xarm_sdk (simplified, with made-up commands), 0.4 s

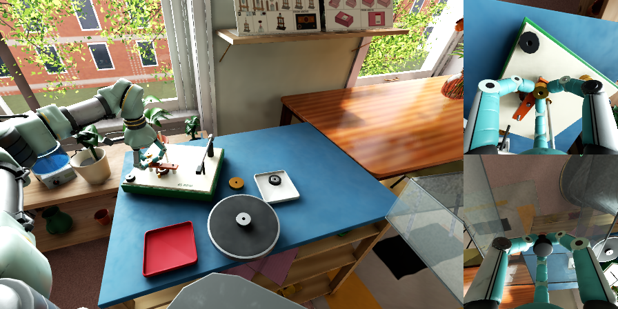R 398 -333 302, 0 0 -100, 0 100 0, 15, tips 0 -13 144, 14 10 144, -13 10 145. L 473 509 79, 0 0 -100, 20 98 0, 23, tips 0 19 132, 18 -10 133, -16 -10 133. Base. Head 24 38. Camera 104 35 534, 72 32 -62, 41 -91 0
right.set_servo_cartesian([398.0, -332.5, 301.8, -179.8, 0.0, 179.8])
right.set_gripper_position(89)
right.move_thumb(0.0, -12.6, 143.8)
right.move_index(14.0, 10.0, 144.4)
right.move_middle(-13.1, 10.0, 144.5)
left.set_servo_cartesian([473.1, 509.4, 79.0, 179.9, -0.1, 168.6])
left.set_gripper_position(137)
left.move_thumb(0.0, 19.4, 132.1)
left.move_index(17.6, -9.6, 132.9)
left.move_middle(-16.2, -10.2, 133.1)
base.move(0.0, 0.0, 0.0)
head.move(24.0, 38.0)

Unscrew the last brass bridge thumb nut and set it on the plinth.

right.set_servo_cartesian([398.0, -332.1, 303.8, -179.9, 0.0, 179.8])
right.set_gripper_position(249)
right.move_thumb(3.0, 15.5, 123.8)
right.move_index(-32.7, -14.3, 81.4)
right.move_middle(33.0, -13.4, 92.0)
left.set_servo_cartesian([473.0, 510.5, 78.4, 180.0, -0.2, 118.6])
left.set_gripper_position(168)
left.move_thumb(0.0, 21.4, 131.9)
left.move_index(18.8, -11.2, 132.6)
left.move_middle(-19.8, -11.6, 132.8)
